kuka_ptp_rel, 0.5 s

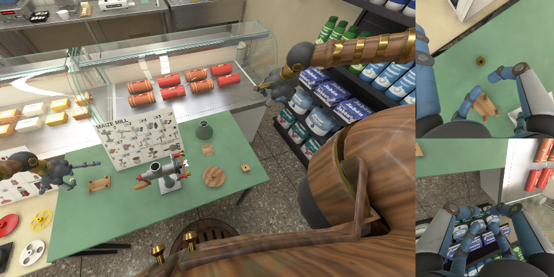R joints 89 110 -102 131 72 -61 99, 563 -517 384, 36 -21 -91, 58 -72 40, 40, tips 0 -30 179, 30 0 179, 0 29 179, -29 0 178. L joints 66 86 -128 82 -93 44 34, 652 574 48, 14 0 -99, 96 25 13, 25, tips 0 23 163, 145 0 159, 0 -22 162, -146 0 157. Torso joints 467. Base. Camera 102 -24 900, 53 -19 -82, -34 -94 0

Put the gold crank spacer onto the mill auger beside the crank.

R: PTP_REL {A1 0.07, A2 0.01, A3 0.04, A4 0.08, A5 -0.03, A6 0.01, A7 0.04}
L: PTP_REL {A1 -4.91, A2 -4.21, A3 1.71, A4 -14.28, A5 8.26, A6 7.56, A7 -11.85}
L: GRIP(35.3)
L: SET_middle({middle_x 0.0, middle_y -0.2, middle_z -1.0})
